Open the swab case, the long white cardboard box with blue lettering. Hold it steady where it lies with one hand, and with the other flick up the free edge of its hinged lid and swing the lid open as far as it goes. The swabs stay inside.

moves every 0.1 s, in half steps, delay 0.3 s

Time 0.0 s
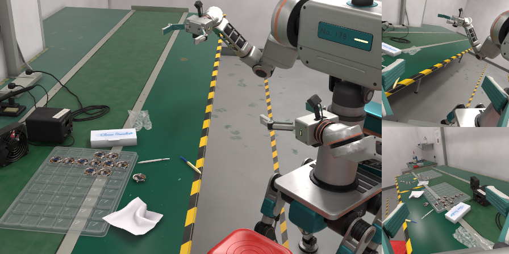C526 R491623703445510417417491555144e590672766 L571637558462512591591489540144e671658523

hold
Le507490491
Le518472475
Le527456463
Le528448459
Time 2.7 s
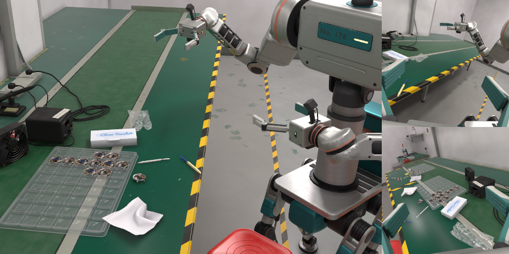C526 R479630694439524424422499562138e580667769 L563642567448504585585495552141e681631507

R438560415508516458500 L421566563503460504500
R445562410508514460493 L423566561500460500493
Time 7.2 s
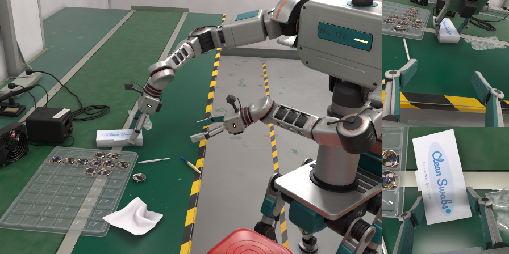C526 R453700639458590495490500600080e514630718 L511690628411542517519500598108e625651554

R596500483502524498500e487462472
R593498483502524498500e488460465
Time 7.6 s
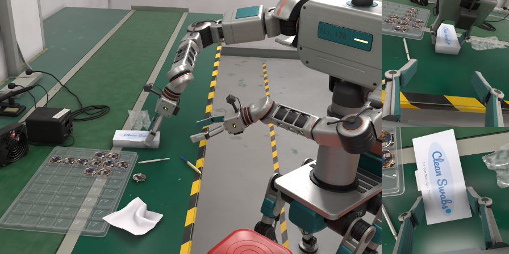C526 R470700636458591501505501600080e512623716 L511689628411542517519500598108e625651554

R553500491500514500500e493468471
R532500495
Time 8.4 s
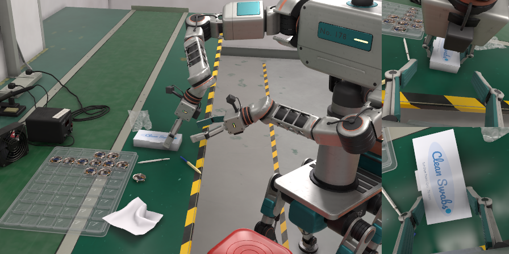C526 R486700633459591507519500598080e510616709 L511689628411542517519500598108e625651554

R500500500502500500522
R502498498
R507484495
R510468488500502500500
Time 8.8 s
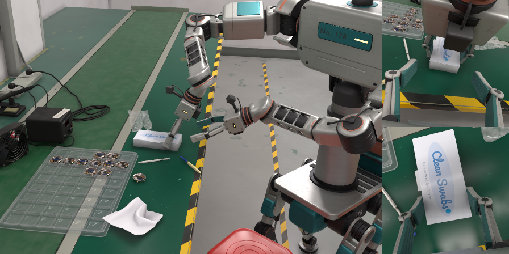C526 R486700633459591507519500598080e510616709 L511689628411542517519500598108e625651554

R511456478500508500500e498468472
R503454469500518500470e498460450 L498500502
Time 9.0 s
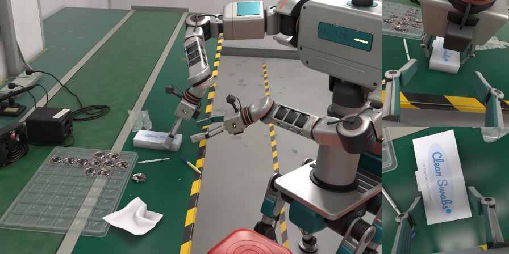C526 R486699633459591508519500598102e510615708 L511689628411542517519500598108e625651554

R494462461502528502500e499464433 L494506501
R487472456502534502460 L490512502
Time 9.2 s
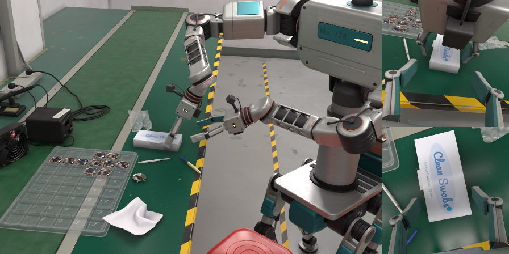C526 R487696632459591508519500598102e510613707 L511689628411542517519500598108e625651554

R480482453502538502460 L486516502
R478488451500540502460e513492415 L484516503
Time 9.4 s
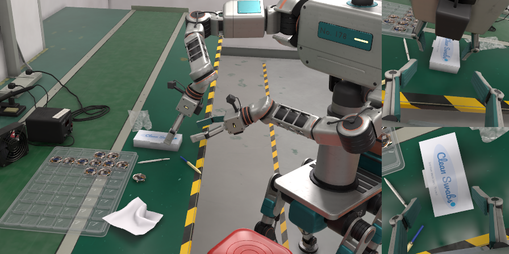C526 R487692629459591511525500597098e510609701 L510689628411542517519500598108e624651555

R476498453501540504460 L485518505
R477506457501538504464 L483518505
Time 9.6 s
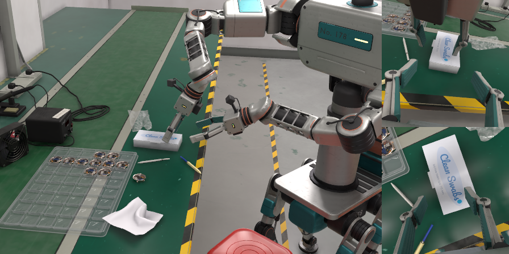C526 R486690625460590516536499593053e510608694 L509691628411542517519500598108e624652555

R482514466502536502500 L483518505500500498500
R486516476500532502500 L485516505
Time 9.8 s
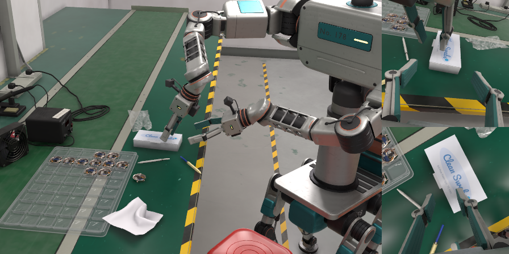C526 R484689620462590521548499588023e512608686 L508692628411542517519500598108e623652557

R492516485500528502500 L486512504
R494516491501522504500 L490510502
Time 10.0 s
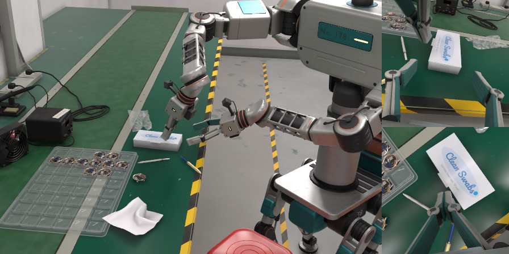C526 R481690617464590526558499581000e514609679 L506694629411542517519500598108e623652559

R497510496500514502500 L494508501
L498504500
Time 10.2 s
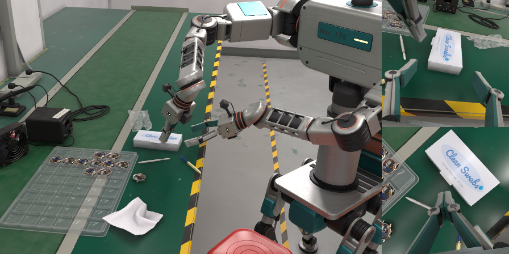C526 R480691614467589530566499575000e516611674 L505695629411543517519500598108e622652560

hold
hold
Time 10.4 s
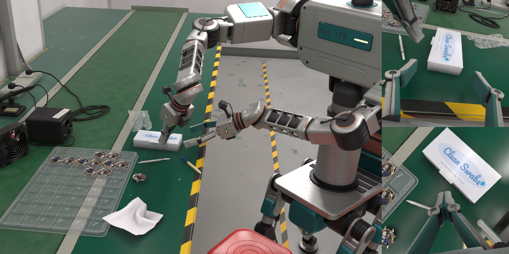C526 R480692614469589533571499570000e517612672 L504696629411543517519500598108e622652561

L490510502
L480520503502498500500
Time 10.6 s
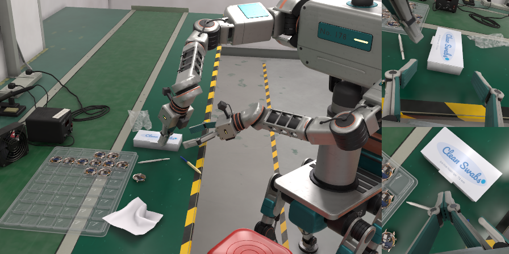C526 R480693614469589533572499569000e517612672 L504697630411543517519500598108e622652561

L475528506
L474526504502498502489
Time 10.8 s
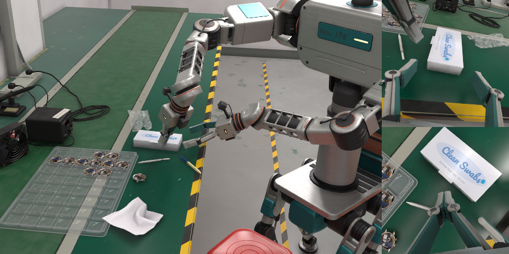C526 R480693614469589533572499569000e517612672 L504697629411543517519500598108e621652561

L478520503
L484514503
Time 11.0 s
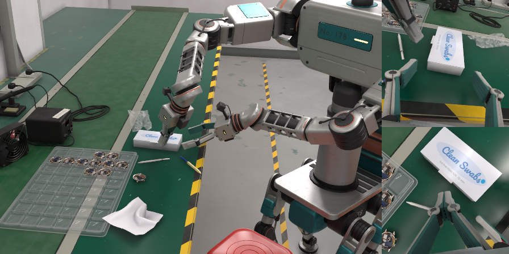C526 R480693614469589533572499569000e517612672 L502699630411543517519500598108e621653564

L490508502
hold
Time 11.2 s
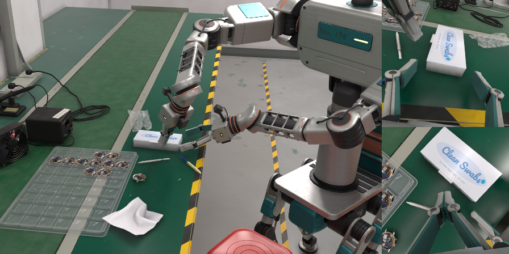C526 R480693614469589533572499569000e517612672 L499701630411542517518499598105e620654567

hold
L500500500500500500480
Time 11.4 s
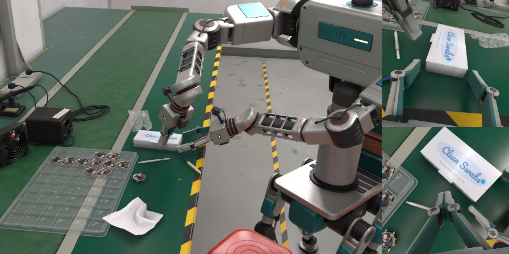C526 R480693614469589533572499569000e517612672 L498702630411542517518499598097e620654568

hold
hold
